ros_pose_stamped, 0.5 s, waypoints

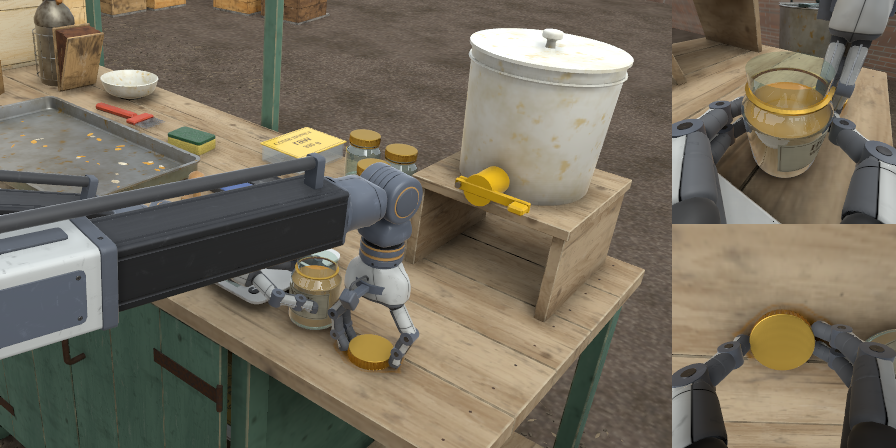R 727 -302 18, 0 0 -100, -11 99 0, 60, tips 0 -42 146, 12 35 147, -12 36 146. L 749 -177 50, 48 -83 -28, -87 -49 -1, 71, tips 0 47 145, 12 -41 146, -12 -42 146. Camera -1 -756 654, 72 52 -46, 62 -78 8
right_pose: {position: {x: 0.7273, y: -0.3019, z: 0.0175}, orientation: {x: -0.055, y: 0.998, z: 0.002, w: 0.001}}
right_gripper: {position: 0.0602}
right_thumb: {thumb_x: 0.0000, thumb_y: -0.0418, thumb_z: 0.1455}
right_index: {index_x: 0.0115, index_y: 0.0350, index_z: 0.1467}
right_middle: {middle_x: -0.0115, middle_y: 0.0361, middle_z: 0.1465}
left_pose: {position: {x: 0.7491, y: -0.1772, z: 0.0496}, orientation: {x: 0.689, y: -0.405, z: 0.521, w: 0.299}}
left_gripper: {position: 0.0715}
left_thumb: {thumb_x: 0.0000, thumb_y: 0.0472, thumb_z: 0.1452}
left_index: {index_x: 0.0115, index_y: -0.0408, index_z: 0.1464}
left_middle: {middle_x: -0.0115, middle_y: -0.0420, middle_z: 0.1465}

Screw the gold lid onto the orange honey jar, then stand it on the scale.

right_pose: {position: {x: 0.7272, y: -0.3018, z: 0.0360}, orientation: {x: -0.087, y: 0.996, z: 0.002, w: 0.000}}
right_gripper: {position: 0.0425}
right_thumb: {thumb_x: 0.0000, thumb_y: -0.0027, thumb_z: 0.1336}
right_index: {index_x: 0.0115, index_y: 0.0057, index_z: 0.1386}
right_middle: {middle_x: -0.0115, middle_y: 0.0058, middle_z: 0.1384}
left_pose: {position: {x: 0.7492, y: -0.1771, z: 0.0497}, orientation: {x: 0.689, y: -0.405, z: 0.521, w: 0.299}}
left_gripper: {position: 0.0541}
left_thumb: {thumb_x: 0.0000, thumb_y: 0.0059, thumb_z: 0.1343}
left_index: {index_x: 0.0115, index_y: -0.0107, index_z: 0.1394}
left_middle: {middle_x: -0.0115, middle_y: -0.0109, middle_z: 0.1395}
